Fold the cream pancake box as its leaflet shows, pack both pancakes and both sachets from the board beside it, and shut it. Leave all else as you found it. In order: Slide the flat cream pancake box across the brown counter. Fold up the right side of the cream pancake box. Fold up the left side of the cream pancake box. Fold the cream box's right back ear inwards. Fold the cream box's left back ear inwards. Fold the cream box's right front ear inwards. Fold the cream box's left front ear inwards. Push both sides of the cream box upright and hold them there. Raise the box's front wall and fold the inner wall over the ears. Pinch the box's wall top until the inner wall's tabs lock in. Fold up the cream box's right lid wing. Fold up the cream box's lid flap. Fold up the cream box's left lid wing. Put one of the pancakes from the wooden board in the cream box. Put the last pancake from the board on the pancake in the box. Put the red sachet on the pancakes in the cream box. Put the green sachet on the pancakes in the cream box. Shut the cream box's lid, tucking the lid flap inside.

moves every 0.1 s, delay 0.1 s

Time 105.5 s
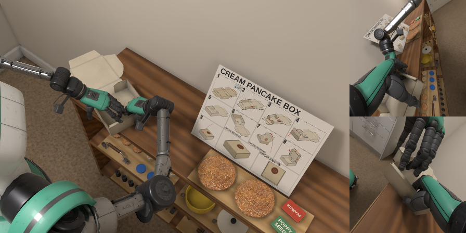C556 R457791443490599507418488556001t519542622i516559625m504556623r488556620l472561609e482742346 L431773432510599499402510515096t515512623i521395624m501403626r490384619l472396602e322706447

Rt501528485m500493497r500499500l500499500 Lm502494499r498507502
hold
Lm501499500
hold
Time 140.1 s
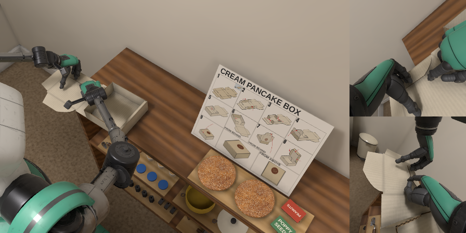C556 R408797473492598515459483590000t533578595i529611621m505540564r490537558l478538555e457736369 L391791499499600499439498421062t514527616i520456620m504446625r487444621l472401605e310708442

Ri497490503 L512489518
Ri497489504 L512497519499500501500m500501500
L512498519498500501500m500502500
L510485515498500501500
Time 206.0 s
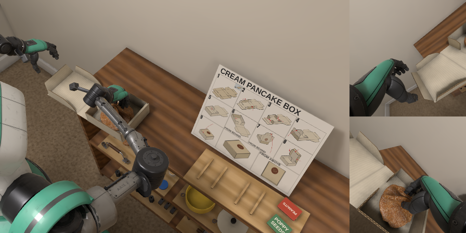C556 R438780453500600500541500591038t515518625i521571627m504572627r486569624l469570613e478729360 L371763491505600505436507423074t515498625i521409625m504409625r487408622l472406608e301750413

R500497500i500512498m500512498r502512498l502515497
Rt500497499m500507499l501509498
R500498500t499501500
R500498499
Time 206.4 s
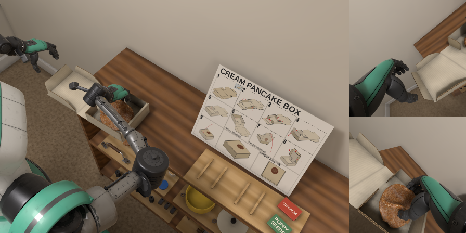C556 R438780453500600500541500591070t515503624i521588625m504588625r487589622l472589609e478729360 L371763491505600505436507423074t515498625i521409625m504409625r487408622l472406608e301750413

R500497500
R500494500
R500490500500501500500
R500485500
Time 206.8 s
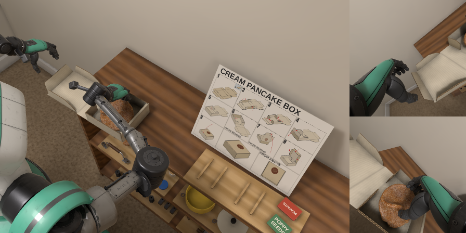C556 R438778453500600500541500591069t515504624i521588625m504589625r487589622l473589609e479728360 L371763491505600505436507423074t515498625i521409625m504409625r487408622l472406608e301750413

R501480499500501500500
R505472495500503500500
R512467490500505500500e511485496
R524475481500508500500e518488486
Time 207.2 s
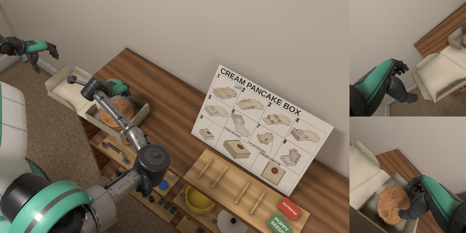C556 R439770452500600500543500590069t515505624i521588625m504589625r487589622l473589609e480725360 L371763491505600505436507423074t515498625i521409625m504409625r487408622l472406608e301750413

R535488472500511500500e524495476
R541496467500512500500
R542498466499512500500
R542499467499512500500
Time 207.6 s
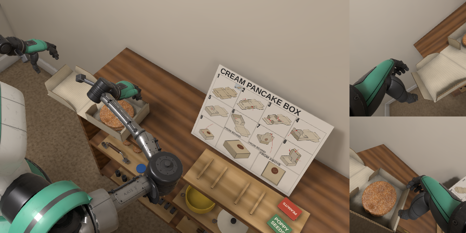C556 R454763439500600501558499582069t515505624i521588625m504589625r487589622l473589609e492723347 L371763491505600505436507423074t515498625i521409625m504409625r487408622l472406608e301750413

R543501468499510500500e520497464
R544502470499506500500e520495461
R545503471499503500500e518495459
R545505472e515496457
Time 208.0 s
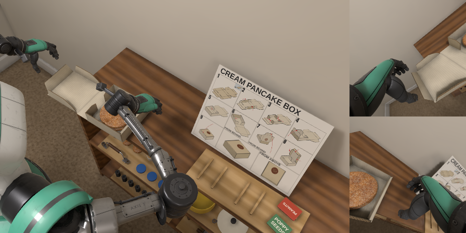C556 R472763426500600500567500574069t515505624i521588625m504589625r487589622l473589609e500721330 L371763491505600505436507423074t515498625i521409625m504409625r487408622l472406608e301750413

R546504473500501500500
R545504473500501500500
R545505473500501500500
R545505473500501500500
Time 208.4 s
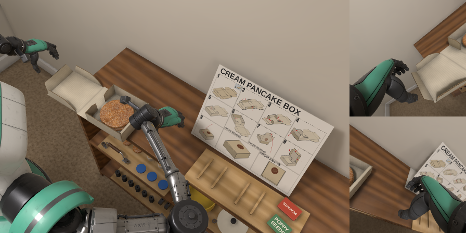C556 R492765414500600500568500573069t515505624i521588625m504589625r487589622l473589609e503719312 L371763491505600505436507423074t515498625i521409625m504409625r487408622l472406608e301750413

R546504473500501500500
R546504473500501500500e500488467
R545505473500502500500
R545504473
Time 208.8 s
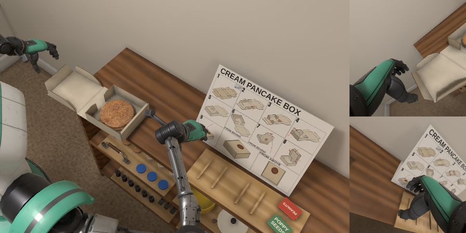C556 R509767404500600500569500572069t515505624i521588625m504589625r487589622l473589609e503716300 L371763491505600505436507423074t515498625i521409625m504409625r487408622l472406608e301750413

R545504473
R546505473500501500500
R545505473
R545504473500501499500
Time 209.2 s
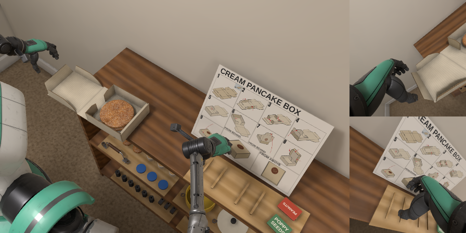C556 R531769390499600500570500571069t515505624i521588625m504589625r487589622l473589609e501713287 L371763491505600505436507423074t515498625i521409625m504409625r487408622l472406608e301750413

R545504473500502499500
R545504473
R545505473500501500500
R545504473500501500500
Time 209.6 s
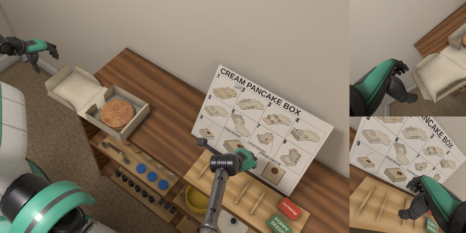C556 R550771379500600500572500570069t515505624i521588625m504589625r487589622l473589609e500711283 L371763491505600505436507423074t515498625i521409625m504409625r487408622l472406608e301750413

R545504473
R545505473500501499500e502500505
R545505474500502499500e503501509
R545504474e503504512
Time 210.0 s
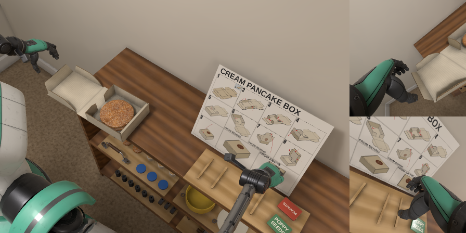C556 R567773368500600500572500569069t515505624i521588625m504589625r487589622l473589609e500712284 L371763491505600505436507423074t515498625i521409625m504409625r487408622l472406608e301750413

R543505473e504506515
R539504476500501500500e504506518
R533503480
R519502489
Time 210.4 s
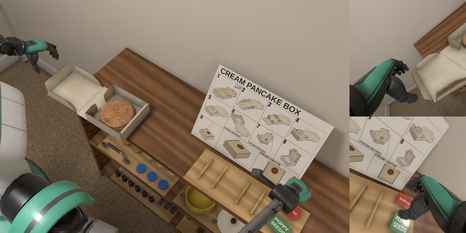C556 R587776356499600500574500568069t515505624i521588625m504589625r487589622l473589609e502714293 L371763491505600505436507423074t515498625i521409625m504409625r487408622l472406608e301750413

R506500496
hold
hold
R500500500
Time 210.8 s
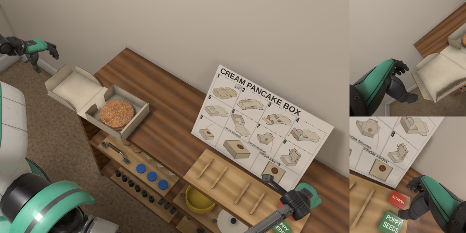C556 R590776354500600500574500568069t515505624i521588625m504589625r487589622l473589609e503715294 L371763491505600505436507423074t515498625i521409625m504409625r487408622l472406608e301750413

hold
hold
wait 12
R499514504
R498527507500501500500
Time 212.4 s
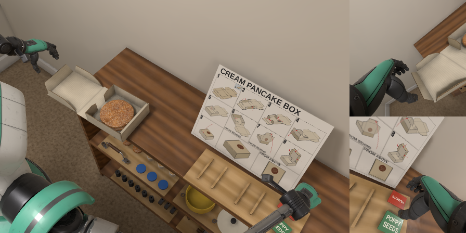C556 R591776354500600500574500568069t515505624i521588625m504589625r487589622l473589609e503716295 L371763491505600505436507423074t515498625i521409625m504409625r487408622l472406608e301750413

R498528506
R500522502
R500518500
R499514500
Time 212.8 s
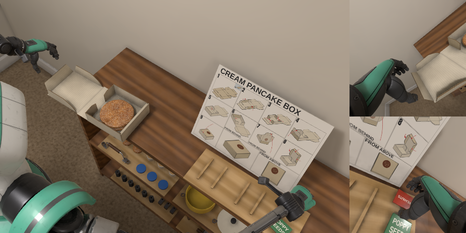C556 R590788356500600500574500567069t515505624i521588625m504589625r487589622l473589609e502720299 L371763491505600505436507423074t515498625i521409625m504409625r487408622l472406608e301750413

R500507500
hold
R500502500
Rt501501500
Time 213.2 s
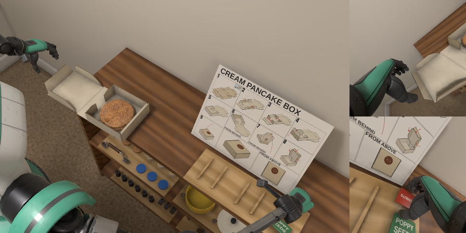C556 R590790357500600500574500567069t514505624i521588625m504589625r487589622l473589609e502721300 L371763491505600505436507423074t515498625i521409625m504409625r487408622l472406608e301750413

hold
Rt501500501
hold
Rt500499500
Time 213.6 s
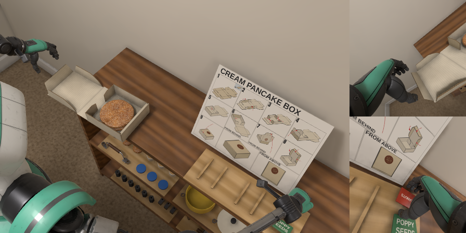C556 R590791356500600500574500567068t515506624i521588625m504589625r487589622l473589609e502721300 L371763491505600505436507423074t515498625i521409625m504409625r487408622l472406608e301750413

Rt500500499i500498500m500498500r500499500l499500500
R499499499t500506499i500492500m500493500r500493500l500494500
Rt500512500i500487500m500488500r500489500l500490500
R499499499t500513500i500487500m500488500r500488500l500491499
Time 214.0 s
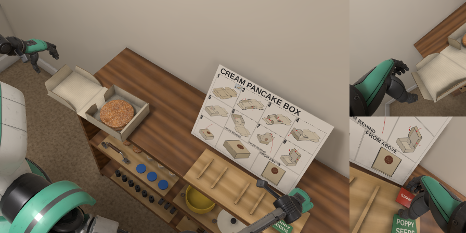C556 R590791356500600500574500567060t515509624i521583625m504584625r487585622l473584610e502721299 L371763491505600505436507423074t515498625i521409625m504409625r487408622l472406608e301750413

Rt500512500i500489500m500488500r500488500l500491499
R499500499t500501500i499500500m500495500r500494500l500496500
R499499499t500502500i500499500m500501500r500499499l500496500
R499493500t500508499i500498499m500502499r501499499
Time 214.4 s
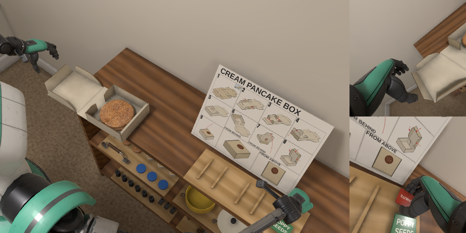C556 R590790356500600500574500567044t516515625i521574626m504574626r487574622l473575609e502721299 L371763491505600505436507423074t515498625i521409625m504409625r487408622l472406608e301750413

R500485500t500513498i500495499m500500499
R500473500t499511498m500498499r500499500
R498464501t499512498i500493499m500496499l500498500
R489461506i500492499m500495499
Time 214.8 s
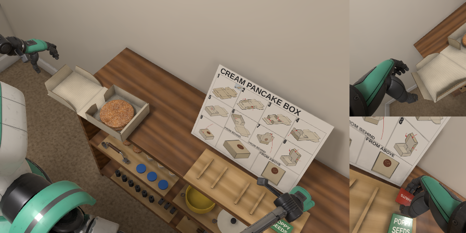C556 R589782356500600500574500567042t516518624i521575625m504576625r487575622l473573609e502717294 L371763491505600505436507423074t515498625i521409625m504409625r487408622l472406608e301750413

R477464514500499500500t500510499l500498500
R466476521500498500500
R459490525500497500500i500494499m500497500
R455498527500497501500e497492488
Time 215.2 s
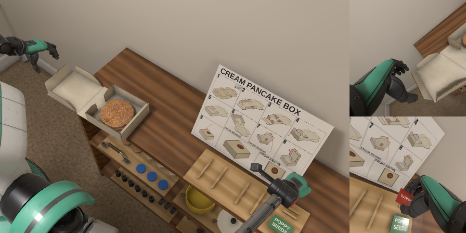C556 R578770363501600500573499568041t515518624i521573625m504574625r487575622l473571609e501712286 L371763491505600505436507423074t515498625i521409625m504409625r487408622l472406608e301750413

R455500527500497501500
R455500528
R455501528500497501500
R455500528
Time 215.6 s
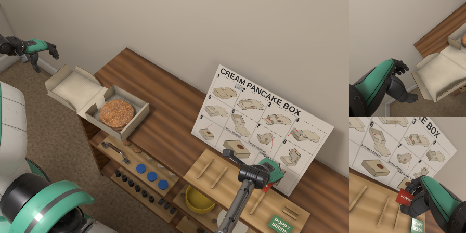C556 R559770375500600500571500571041t515518624i521573625m504574625r487575622l473571609e500710284 L371763491505600505436507423074t515498625i521409625m504409625r487408622l472406608e301750413

R455499527500497500500
R454499527500497500500
R455500528500497501500
R455501528500497501500
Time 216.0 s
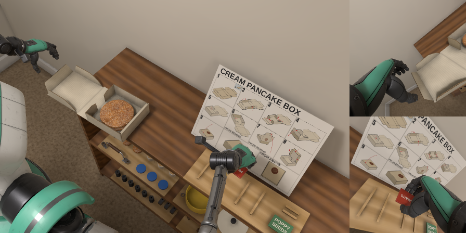C556 R539769387501600500568499574041t515518624i521573625m504574625r487575622l473571609e501712287 L371763491505600505436507423074t515498625i521409625m504409625r487408622l472406608e301750413

R455500527e504504517
R455500527500497500500
R455499528500497500500
R454500527500497501500
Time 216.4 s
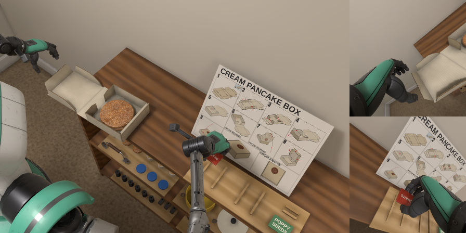C556 R520770399500600500564500576041t515518624i521573625m504574625r487574622l473571609e503715296 L371763491505600505436507423074t515498625i521409625m504409625r487408622l472406608e301749413

R455500527500497501500r500498500
R455500528500497500500e501508532
R454499528500497500500e500507535
R455499527500498500500e498508536
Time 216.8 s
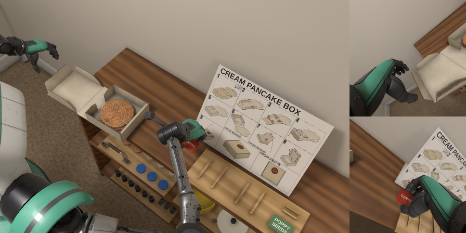C556 R503770409500600500562500579041t515518624i521573625m504574625r487573622l473571609e503718305 L371763491505600505436507423074t515498625i521409625m504409625r487408622l472406608e301749413

R455500527500498500500e495509538
R455500527500497500500e492508539
R455500527500497500500e490508540
R454500526500498500500e487508540
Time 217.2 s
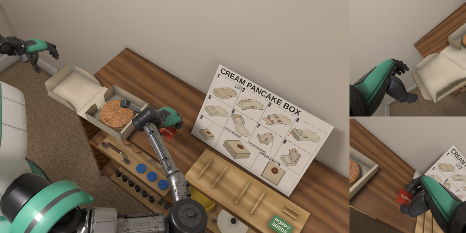C556 R482770423500600500558500581041t515518624i521573625m504574625r487573622l473571609e501722326 L371762491505600505436507423074t515498625i521409625m504409625r487408622l472406608e301750413

R454501526500498500500e484507540
R454501525500498500500e482506539
R453503524e479506539
R452503523501499500500e476506538
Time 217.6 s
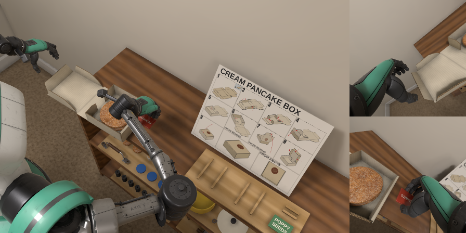C556 R464770433500600500556500583041t515518624i521573625m504574625r487573622l473571609e495725339 L371763491505600505436507423074t515498625i521409625m504409625r487408622l472406608e301749413

R452503522e473505536
R452504521e470505535
R452504521e467504534
R455504520e467503530
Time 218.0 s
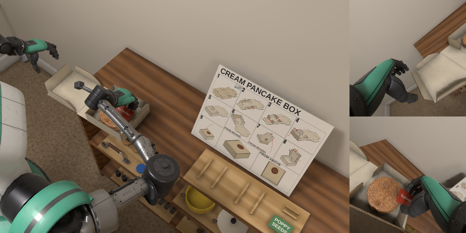C556 R441772444500600500556500583041t515518624i521573625m504574625r487573622l473571609e480727359 L371763491505600505436507423074t515498625i521409625m504409625r487408622l472406608e301750413

R459504518e468502526
R473502511t501511498i499494499r500498500
hold
R499499500
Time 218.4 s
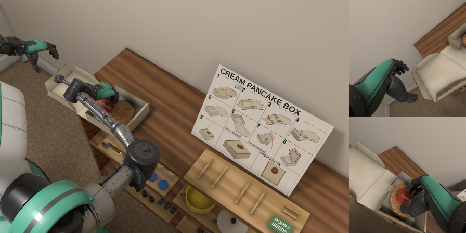C556 R427773450500600500556500583041t515518624i521573625m504574625r487573622l473571609e472728366 L371763491505600505436507423074t515498625i521409625m504409625r487408622l472406608e301750413

hold
R500501500
R501514500
R501529500
